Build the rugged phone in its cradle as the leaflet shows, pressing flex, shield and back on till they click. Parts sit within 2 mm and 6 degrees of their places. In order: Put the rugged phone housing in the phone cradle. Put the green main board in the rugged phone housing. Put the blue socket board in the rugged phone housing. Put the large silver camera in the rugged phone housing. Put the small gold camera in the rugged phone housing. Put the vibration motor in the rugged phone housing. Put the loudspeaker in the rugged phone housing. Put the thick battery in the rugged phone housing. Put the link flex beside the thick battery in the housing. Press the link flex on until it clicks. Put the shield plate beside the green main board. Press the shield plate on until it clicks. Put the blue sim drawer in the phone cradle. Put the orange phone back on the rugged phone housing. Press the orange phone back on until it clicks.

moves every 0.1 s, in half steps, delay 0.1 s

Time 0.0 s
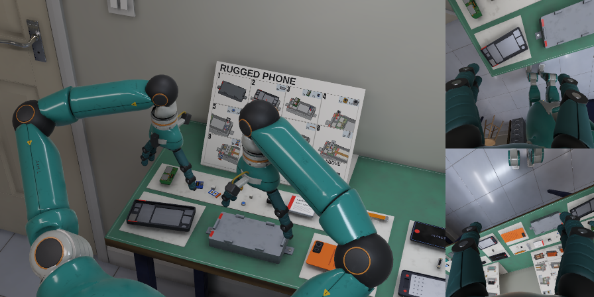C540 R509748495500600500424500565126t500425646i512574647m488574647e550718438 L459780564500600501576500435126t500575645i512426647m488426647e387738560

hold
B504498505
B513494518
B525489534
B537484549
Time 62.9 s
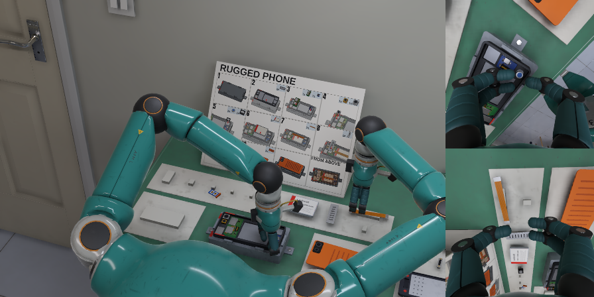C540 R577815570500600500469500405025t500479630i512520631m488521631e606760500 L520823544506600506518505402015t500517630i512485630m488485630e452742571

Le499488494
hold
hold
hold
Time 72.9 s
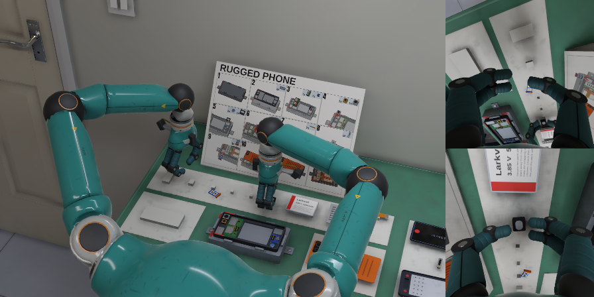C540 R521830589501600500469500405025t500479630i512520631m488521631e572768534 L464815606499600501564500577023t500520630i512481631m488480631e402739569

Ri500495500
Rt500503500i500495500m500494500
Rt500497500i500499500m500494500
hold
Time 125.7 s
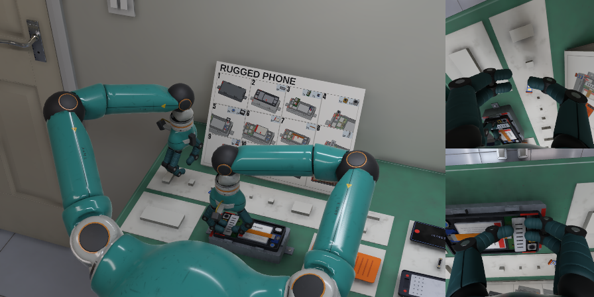C540 R493824556499600501406499533016t500482629i512515630m488515631e565757535 L464815606499600501564500577023t500520630i512481631m488480631e402739569

Rt500498500
hold
hold
R500494500
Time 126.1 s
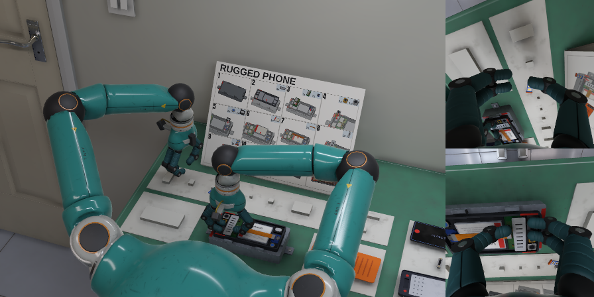C540 R493824556499600501406499533023t500479630i512519630m488519631e565757535 L464815606499600501564500577023t500520630i512481631m488480631e402739569

R500482500
R508478503499500497500
R520486506497500491500
R528494509494500487500
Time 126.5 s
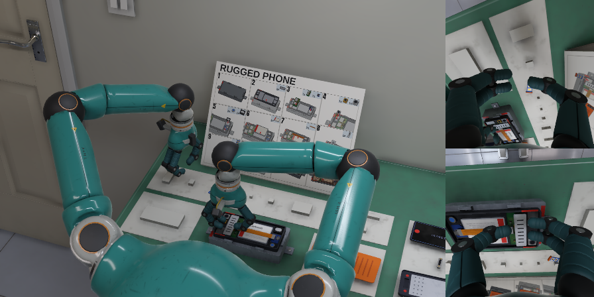C540 R494821556501600500406501533024t500479630i512520631m488520631e566755535 L464815606499600501564500577023t500520630i512481631m488480631e402739569

R531498511494500484500
R525500509494500487500
hold
hold
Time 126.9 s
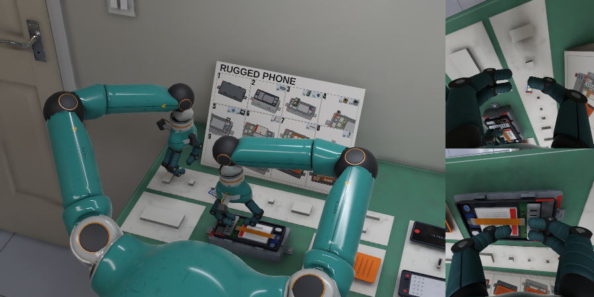C540 R500821558511599496406511533024t500479630i512520631m488520631e564754535 L464815606499600501564500577023t500520630i512481631m488480631e402739569

hold
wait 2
R500508500
R503514499
R503514499
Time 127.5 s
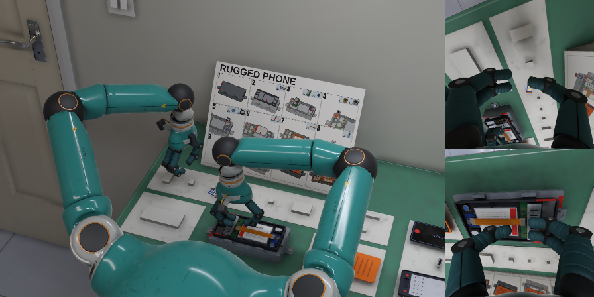C540 R500822558511599496406512533024t500479630i512520631m488520631e564755535 L464815606499600501564500577023t500520630i512481631m488480631e402739569

R500510500
R498510499
R500510500
R500512500
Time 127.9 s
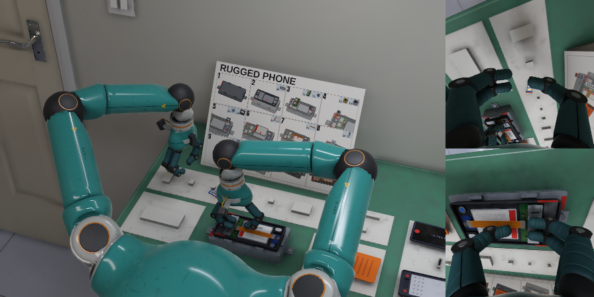C540 R500824558511599497406511533023t500479630i512519630m488519630e564756535 L464814606499600501564500577023t500520630i512481631m488480631e402739569

R502514501
R503516499i500501502
R503518499499500497500i500502503m500503502
Rm500504503
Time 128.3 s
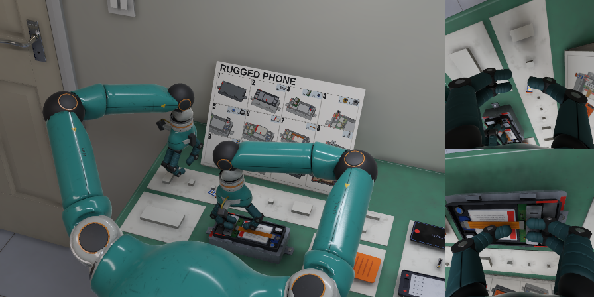C540 R500824558510599497406510533022t500479630i512518628m488517628e565756535 L464814606499600501564500577023t500520630i512481631m488480631e402739569

Ri500504504
Rm500505504
Ri500505505m500506505
R506502499
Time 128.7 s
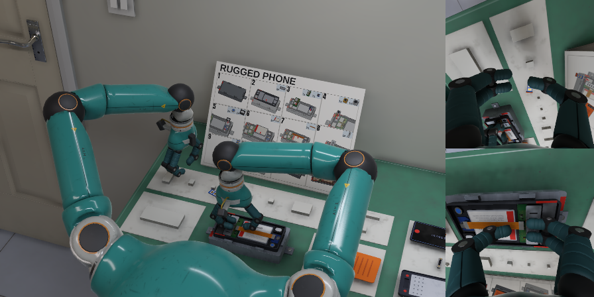C540 R500825558510599497406510533021t500479630i512517628m488517628e565757535 L464815606499600501564500577023t500520630i512481631m488480631e402739569

R506486499i500506506m500507505e501484496
R503476499m500506504
R498470499i500502501m500502501
R498480499i500498498m500498498
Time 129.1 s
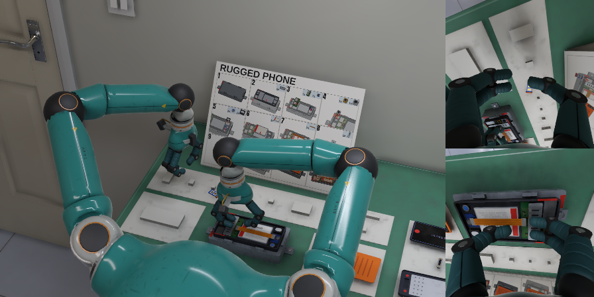C540 R500821558511599497406512533027t500479630i512523634m488523633e565754535 L464815606499600501564500577023t500520630i512481631m488480631e402739569

Ri500497497m500496497
R502500501
hold
hold
R503488499t500495500i500504500m500505500 L516508494
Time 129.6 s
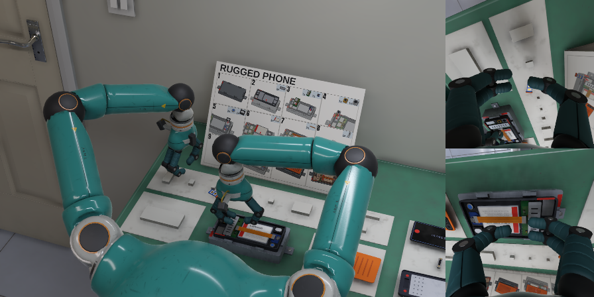C540 R500819558511599497406512533024t500479630i512520631m488520631e564753534 L464815606499600501564500577023t500520630i512481631m488480631e402739569

R509478497500498500500t500487501i500513501m500513502 L538516486
R523480491502492501500t500485507i500521513m500521513 L558524478
R539488485501480503500t500477515i500525515m500525515 L567530475
R558494478499460504500t500476513i500525512m500525512 L567532475
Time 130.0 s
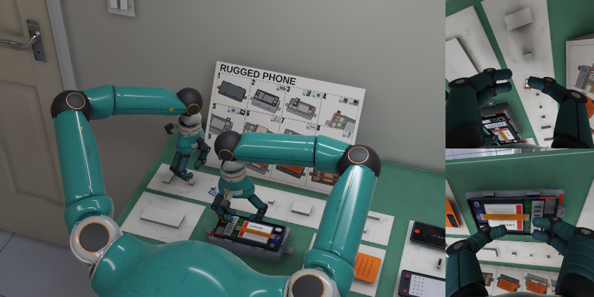C540 R503816557511599497406512531044t500469631i512530634m488530634e567751533 L471817603499600501564500577023t500520630i512481631m488480631e407739571

R575498473499442504500t500481509i500516505e579506456 L562530479500498500500
R594500466499430504500e597508437 L550528483
R607498461498424506500e604510418 L538524486
R611498458498422506500t500498499 L523526491
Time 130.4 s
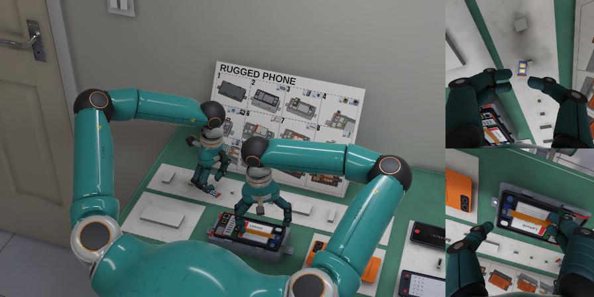C540 R518815552508600502401508492093t500445646i512555647m488554646e584753523 L484824599498600501564501577023t500520630i512481631m488480631e419741574

R611498458497422505500 L512528496
R610500460495424504500t500499500 L504520498
R609500462495426504500
R598500464496432502500
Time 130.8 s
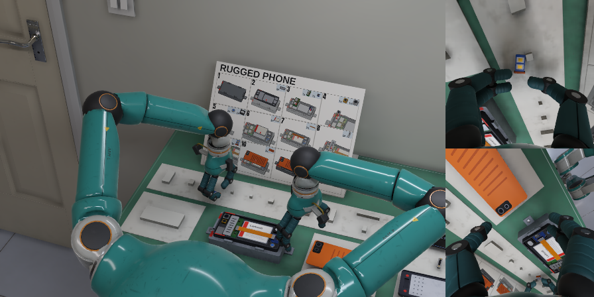C540 R542815543502600503420504440095t500443645i512555647m488555646e604756501 L488829597499600501564500577023t500520630i512481631m488480631e422743576

R582500470496440502500e531498413
R565498478496452502500
R546498485497466501500
R524500492498482499500
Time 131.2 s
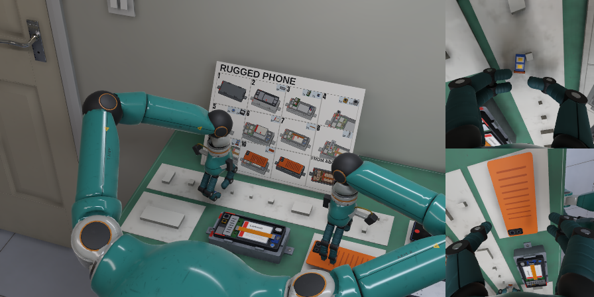C540 R561814537499600501454500411095t500443646i512555647m488555646e612757481 L488829597499600501564500577023t500520630i512481631m488480631e422743576

hold
R500500500
hold
L500502500
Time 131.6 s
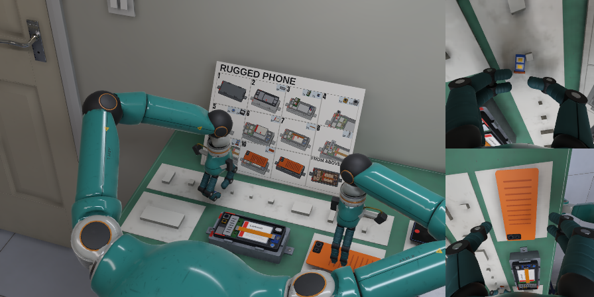C540 R564814536500600500461500408095t500443646i512555647m488555646e613757478 L488829597499600501564500577023t500520630i512481631m488480631e422743576

L500510500
L499518502
L499520502497502501500e508506503
L502518501
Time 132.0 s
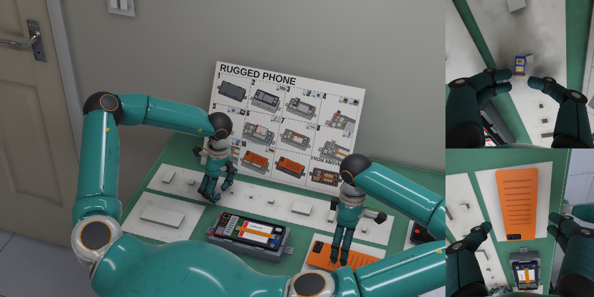C540 R564814536500600500461500408095t500443646i512555647m488555646e613757478 L488832597499600500564501577023t500520630i512481631m488480631e423744576

L502512501
hold
hold
hold
Lt500494500i500505500m500505500
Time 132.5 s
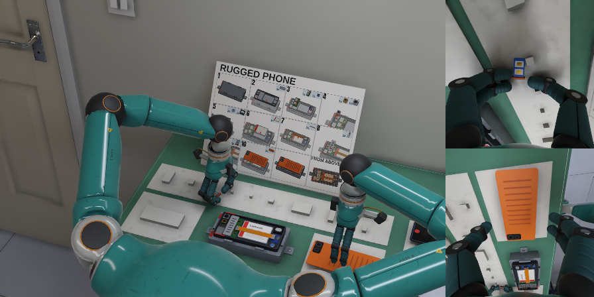C540 R564814536500600500461500408095t500443646i512555647m488555646e613757478 L488834598498600500564501577023t500520630i512481631m488480631e424745576

hold
Li500505500m500505500
Lt500496500i500506500m500505500
Lt500502500i500501500m500505500
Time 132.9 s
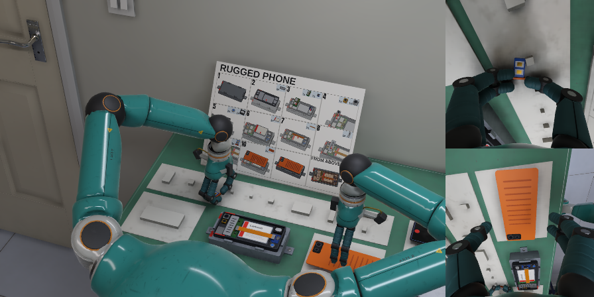C540 R564814536500600500461500408095t500443646i512555647m488555646e613757478 L488834598498600500564501577013t500515630i512485631m488485631e424745576

Lm500505500
Li500500499m500505500
Lm500505500
Lm500505500
